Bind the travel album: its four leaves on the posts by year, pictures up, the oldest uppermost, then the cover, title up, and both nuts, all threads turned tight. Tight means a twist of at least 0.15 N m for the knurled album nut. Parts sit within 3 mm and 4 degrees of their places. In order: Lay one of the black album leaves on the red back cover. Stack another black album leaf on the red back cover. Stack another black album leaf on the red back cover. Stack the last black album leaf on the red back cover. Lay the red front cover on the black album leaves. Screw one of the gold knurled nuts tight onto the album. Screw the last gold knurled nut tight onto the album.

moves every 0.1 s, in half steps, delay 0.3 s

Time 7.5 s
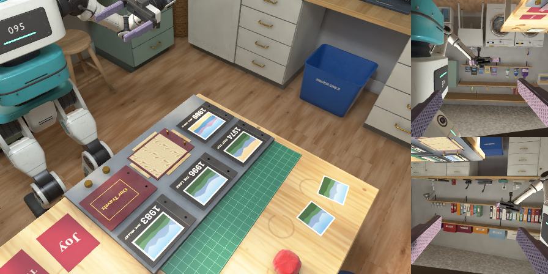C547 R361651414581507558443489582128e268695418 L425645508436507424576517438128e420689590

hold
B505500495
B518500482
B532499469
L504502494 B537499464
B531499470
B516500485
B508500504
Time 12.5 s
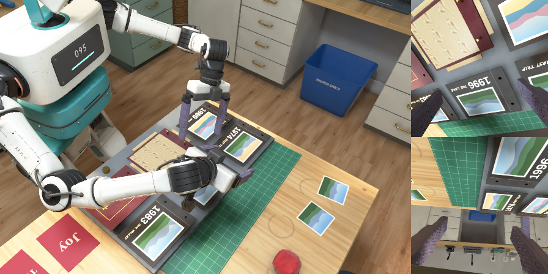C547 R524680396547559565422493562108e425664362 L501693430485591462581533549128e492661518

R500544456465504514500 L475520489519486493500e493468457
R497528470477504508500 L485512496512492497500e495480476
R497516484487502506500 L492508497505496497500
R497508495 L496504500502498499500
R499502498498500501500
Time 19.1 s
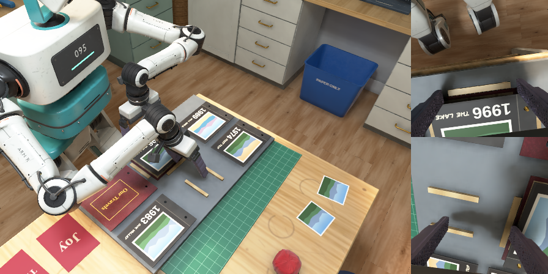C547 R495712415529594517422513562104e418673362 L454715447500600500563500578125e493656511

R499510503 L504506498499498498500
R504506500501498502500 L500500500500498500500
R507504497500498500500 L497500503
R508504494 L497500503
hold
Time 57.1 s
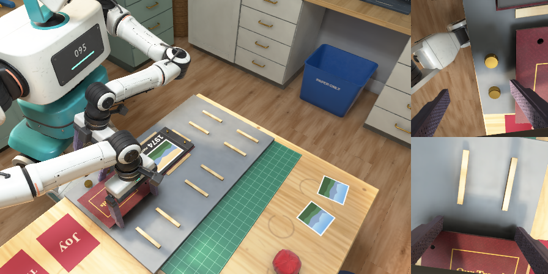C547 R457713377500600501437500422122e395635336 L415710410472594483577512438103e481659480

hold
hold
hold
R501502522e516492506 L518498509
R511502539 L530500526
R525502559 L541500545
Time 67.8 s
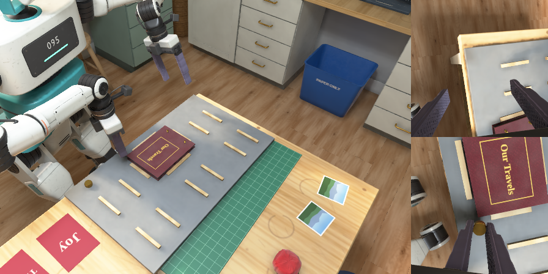C547 R441707427515599501552493415021e397629360 L481691498532594488574467441104e455641580

R567504555501502513500
R567506555498500521500
R565508554496500524500
R565508554496502524500
R564506552496502520500
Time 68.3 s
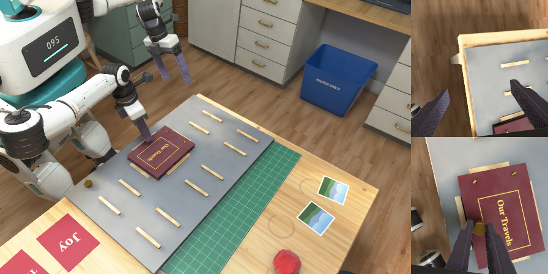C547 R460707443521598504550493414021e410631374 L481691498532594488574467441104e455641580

R551504543497502512500
R537500532
R518500516498500501500
R506500504
hold
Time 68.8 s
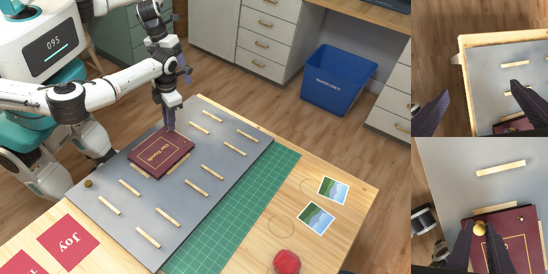C547 R475708456501600501550501413021e423635403 L481691498532594488574467441104e455641580

hold
hold
hold
hold
R502500499
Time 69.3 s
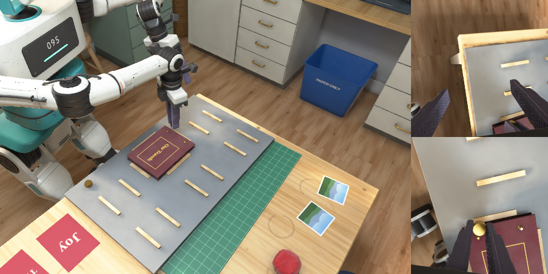C547 R478709459500600500550500413021e424635407 L481691498532594488574467441104e455641580

hold
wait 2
R492502497
R485502492500498500500
R480504485500496500500
R478504486500496500500
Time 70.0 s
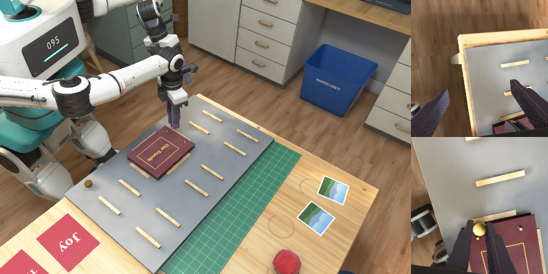C547 R478709459500600500550500413021e424635407 L481691498532594488574467441104e455641580

R482504491500496500500
R490502493
R496504495
R497508499
R500510500
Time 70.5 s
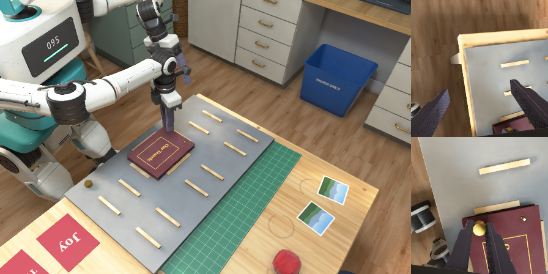C547 R474710456500600500552500415021e423635401 L481691498532594488574467441104e455641580

R500510500
R500510500
R501512502
hold
hold
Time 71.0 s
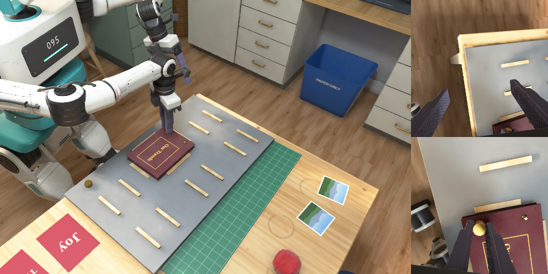C547 R473712455500600500552500415021e423636400 L480691498532594488574467441104e455641580

hold
R500504500500548500500
R502504499500598500500
R502504499500616500500
R502504499500618500500
R502504499500618500500
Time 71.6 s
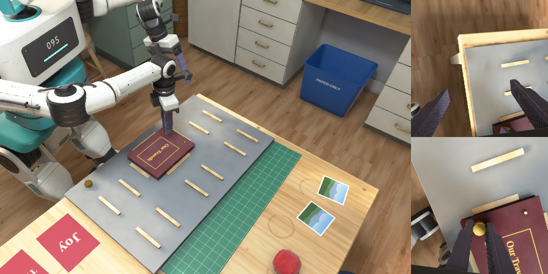C547 R473712455500600500531500405021e423636400 L480691498532594488574467441104e455641580

R502504499500618500500
R501504497500618500500
R501504497500618500500e501490502
R501504497500618500500
R499504498500620500500
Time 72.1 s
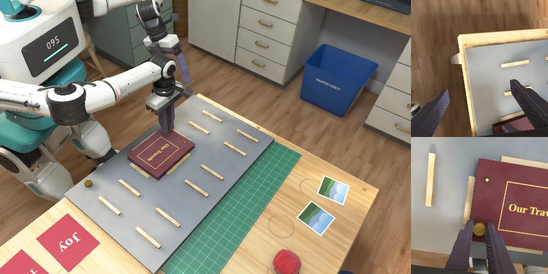C547 R473712455500600500430500429021e423636400 L480691498532594488574467441104e455641580

R499504498500620500500
R499504498500618500500
R499504498500618500500
R499504498500618500500
R499504498500618500500
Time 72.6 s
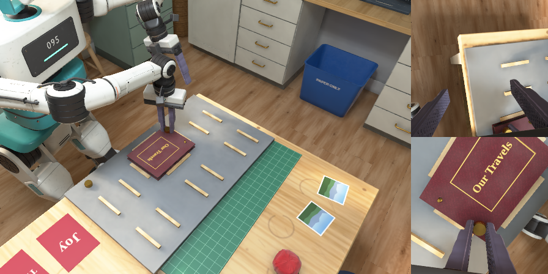C547 R473712455500600500405500531021e423633401 L481691498532594488574467441104e455641580

R497504499501618502500
R497504499501618502500
R497504499501618502500
R498504501501618502500
R498504501499618503500e499486507
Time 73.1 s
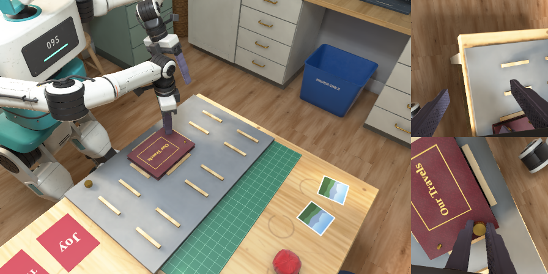C547 R473712455500600500473500596021e423632401 L481691498532594488574467441104e455641580

R498504501501618502500
R498504501500620500500
R498504501500620500500
R498502501501618502500
R500502500501618502500
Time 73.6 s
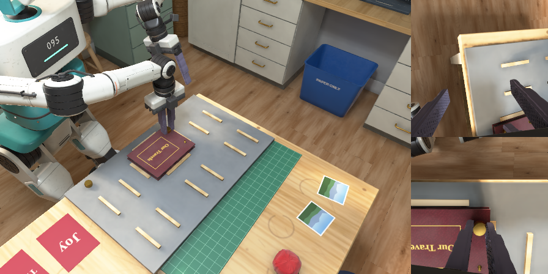C547 R473712455500600501580499559021e423629402 L480691498532594488574467441104e455641580

R501504502500610500513
R501504502500568500500
R500504500501524502500
hold
R500502500
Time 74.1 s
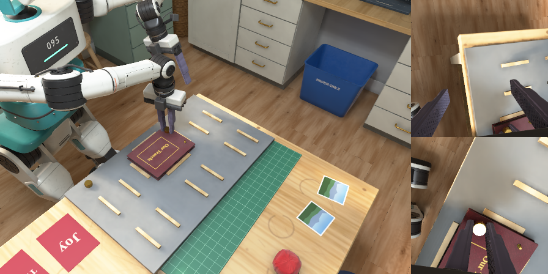C547 R473712455501600500594499467021e422626403 L480691498532594488574467441104e455641580

hold
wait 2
R500498500500450500500
R500496500500402500500
R500496500500384500500
R500498500499382498500
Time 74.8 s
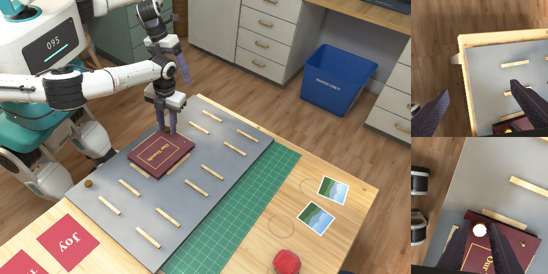C547 R473713455500600501590500457034e423626403 L481691498532594488574467441104e455641580

R500498500499380498500
R498500501500380500500
R500502500500382500500
R500500500500382500500
R499500498500382500500
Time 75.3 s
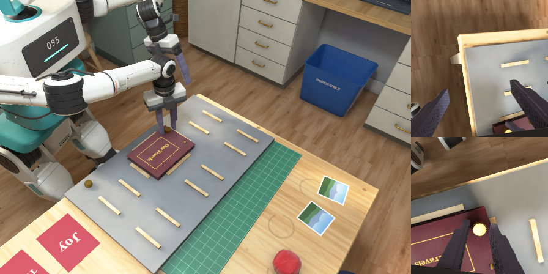C547 R473712455500600500584500555034e423629402 L481691498532594488574467441104e455641580

R500500500500382500500
R500500500500380500500
R502500499500380500500
R502500499500382500500
R502500499500382500500
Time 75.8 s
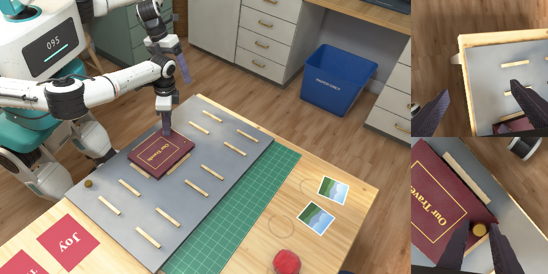C547 R473712455500600500488500599034e423632401 L481691498532594488574467441104e455641580

R499500498500382500500
R500500500500382500500
R500500500500382500500
R501500502500382500500
R500500500500382500500
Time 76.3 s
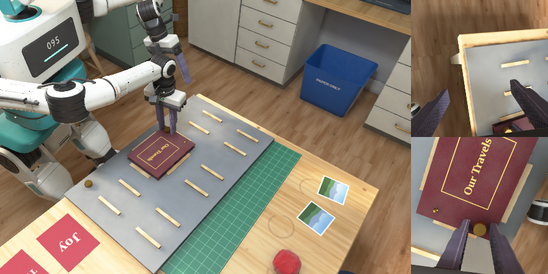C547 R473712455500600500405500532034e423634400 L481691498532594488574467441104e455641580

R500500500500380500500
R500502500500380500500
R501502502500382500500
R500500500500382500500
R500500500500382500500
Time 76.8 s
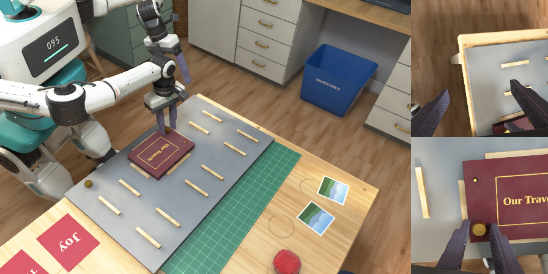C547 R473712455500600500422500438034e423635400 L481691498532594488574467441104e455641580

R500500500500382500500
R501500502499390498466
R501500502499430498500
R500500500500474500500
hold
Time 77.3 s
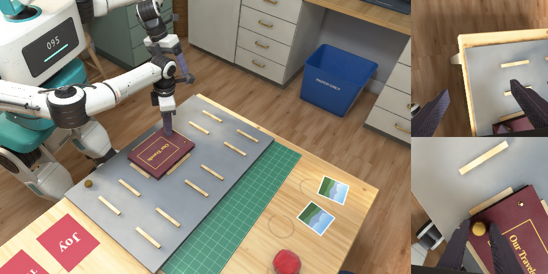C547 R473712455500600501532501405034e423637400 L481691498532594488574467441104e455641580

hold
R500500500
hold
hold
R500500500500550500500
R500502500500600500500e502490504
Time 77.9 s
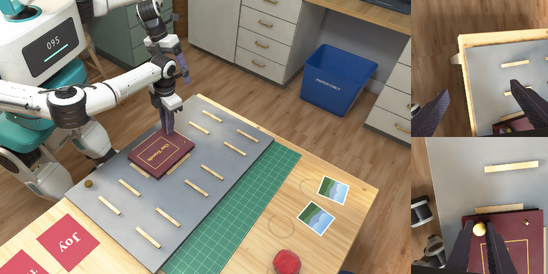C547 R473712455500600501560500420022e423637400 L481691498532594488574467441104e455641580

R500502500500618500500
R500502500500618500500
R500502500501618502500
R500502500501618502500
R500502500500618500500
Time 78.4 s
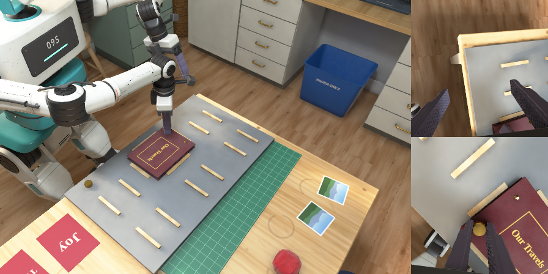C547 R473712455500600500494500400022e423636400 L481691498532594488574467441104e455641580

R499502498500620500500
R499502498500620500500
R499502498500618500500
R500502500500618500500
R500502500501620502500
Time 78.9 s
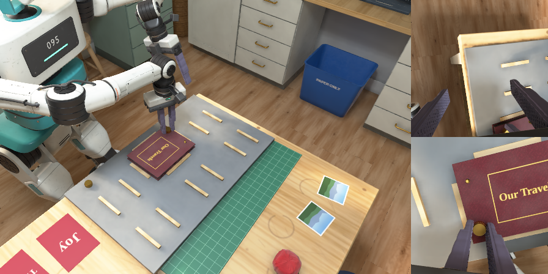C547 R473712455500600500413500451022e423635400 L481691498532594488574467441104e455641580

R500502500500620500500
R500502500500618500500
R500502500500618500500e499486503
R500502500500618500500
R500502500500620500500
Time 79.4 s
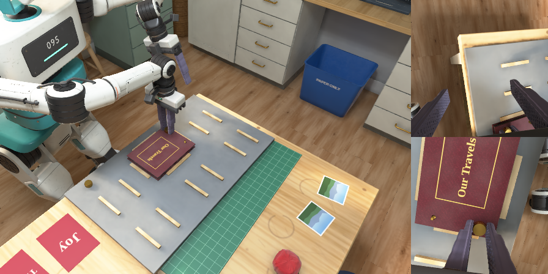C547 R473712455500600500425500566022e423634401 L481691498532594488574467441104e455641580

R500502500500620500500
R500502500500618500500
R500502500500618500500
R500502500500618500500
R500502500500620500500
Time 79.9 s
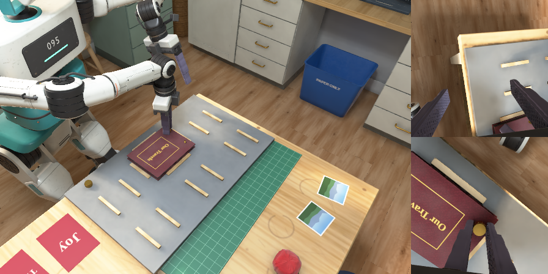C547 R473712455500600500526500597022e423631401 L481691498532594488574467441104e455641580

R500502500500620500500
R500502500500618500500
R500502500500618500500
R500502500500610500512
R500502500500570500500
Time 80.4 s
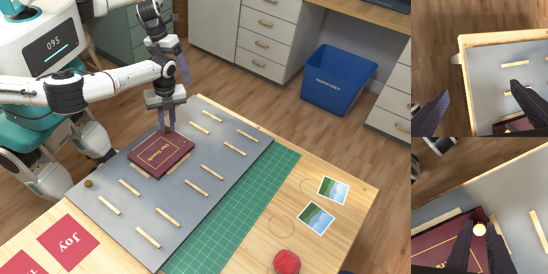C547 R473712455500600500598500519022e423628402 L481691498532594488574467441104e455641580

R500502500500526500500
hold
hold
hold
R500498500500450500500
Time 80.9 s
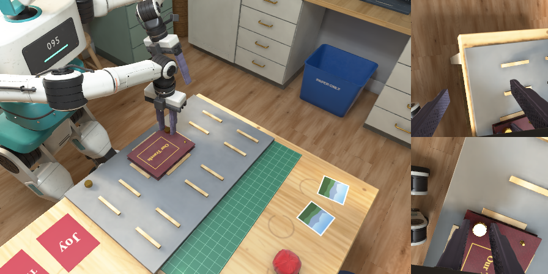C547 R473713455500600500590500456034e423627403 L481691498532594488574467441104e455641580

R500498500500400500500
R498498501500382500500
R500498500500382500500
R500498500502382499500
R499500498500380500500
R499500498500380500500
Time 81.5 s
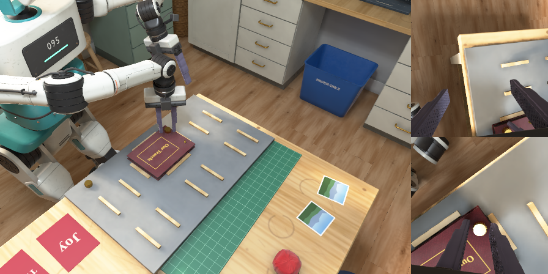C547 R473712456500600500597500524034e423628402 L481691498532594488574467441104e455641580

R500500500500382500500
R500500500500382500500
R500500500500380500500
R502500499502380499500
R502500499502382499500
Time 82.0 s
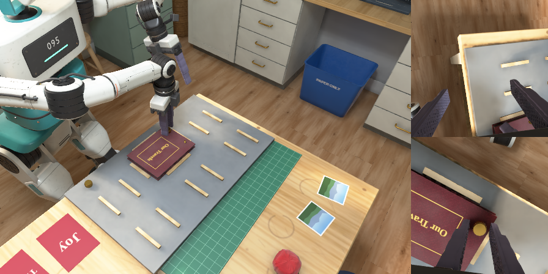C547 R473712455500600500532500595034e423631401 L481691498532594488574467441104e455641580

R500500500500382500500
R500502500499382498500
R500500500500382500500
R500500500500382500500
R500500500500380500500
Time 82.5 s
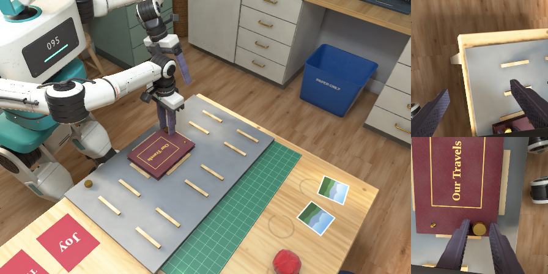C547 R473712455500600500429500570034e423633400 L481691498532594488574467441104e455641580

R500500500500380500500
R500500500500382500500
R500500500500382500500
R500500500500380500500
R501500502500380500500
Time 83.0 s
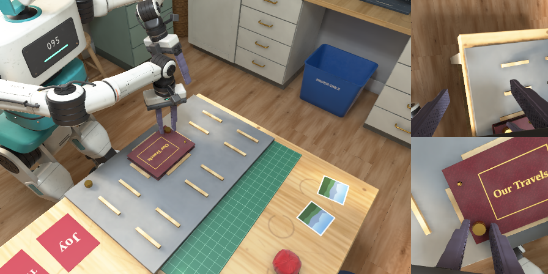C547 R473712455500600500410500456034e423635400 L481691498532594488574467441104e455641580

R501500502500382500500
R500500500499382498500
R500500500499382498500
R500500500500390500466
R501500502500430500500
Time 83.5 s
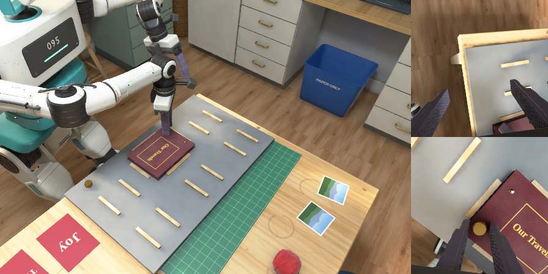C547 R473712455500600500500500400034e423637400 L481691498532594488574467441104e455641580

R500500500500474500500
hold
hold
hold
hold
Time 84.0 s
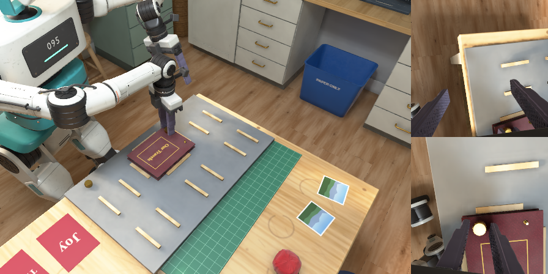C547 R473712455500600501560500420034e423637400 L481691498532594488574467441104e455641580

hold
R500502500500550500500e502492504
R500502500500600500500
R500504500500618500500
R500504500500618500500
R500504500500618500500
R500504500501618502500
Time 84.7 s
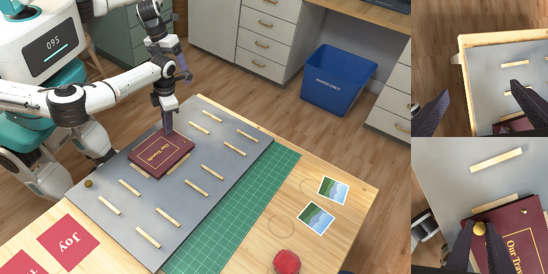C547 R473712455500600500538500408021e423636400 L481691498532594488574467441104e455641580

R500504500501618502500
R500504500500620500500
R499504498500620500500
R499504498500618500500
R499504498500618500500
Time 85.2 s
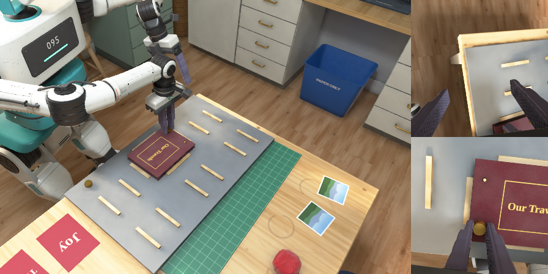C547 R473712455500600500434500425021e423635400 L480691498532594488574467441104e455641580

R499504498500620500500
R499504498500620500500
R499504498500618500500e502492504
R499504498501618502500
R498504501501620502500
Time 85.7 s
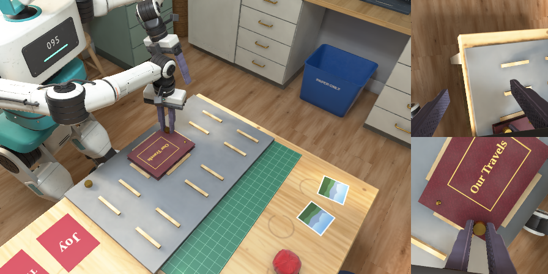C547 R473712455500600500403500526021e423634400 L481691498532594488574467441104e455641580

R498504501500620500500
R498504501500618500500
R498504501500618500500
R498504501501620502500
R498504501501620502500e500488504
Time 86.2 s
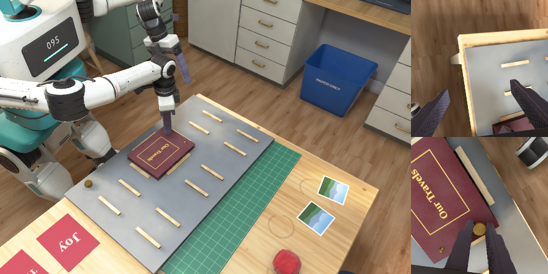C547 R473712455500600500492500600021e423632401 L481691498532594488574467441104e455641580

R500504500500618500500
R500504500500618500500
R500504500500620500500
R500504500500620500500
R500504500500610500513
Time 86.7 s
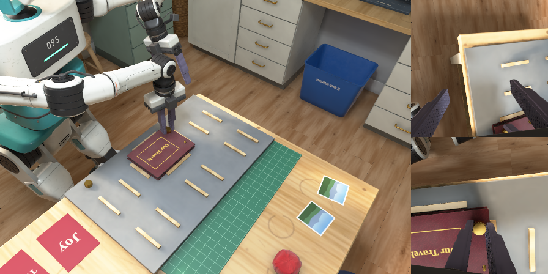C547 R473712455500600500580500560021e423629402 L481691498532594488574467441104e455641580

R500504500500568500500
R500504500500524500500
R500504500500504500500
hold
hold
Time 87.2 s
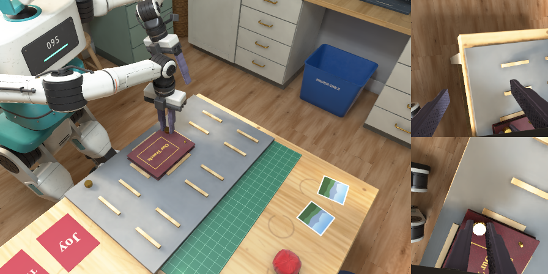C547 R473712455500600500592500461021e423627403 L480691498532594488574467441104e455641580

hold
hold
R500498500500450500500
R500498500500400500500
R500498500500382500500
R500496500500382500500
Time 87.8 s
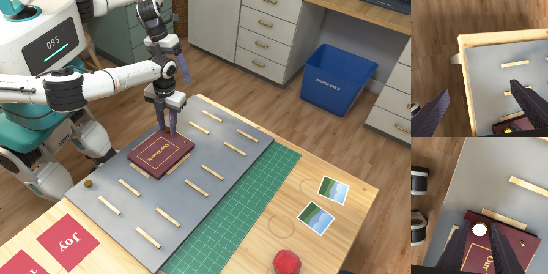C547 R473713455500600500590500457034e423627403 L481691498532594488574467441104e455641580

R500498500500382500500
R498500501500382500500
R499500498500380500500
R500500500500380500500
R500500500500382500500
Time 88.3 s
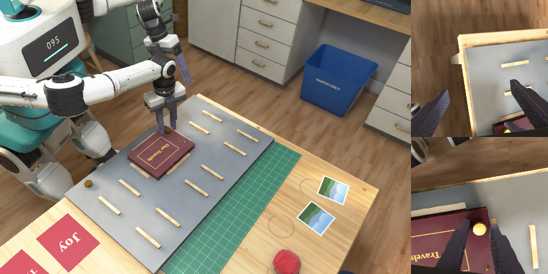C547 R473712455500600500577500564034e423630402 L481691498532594488574467441104e455641580

R500500500500382500500
R500500500502382499500
R502500499502382499500
R501500497500380500500
R499500498500380500500
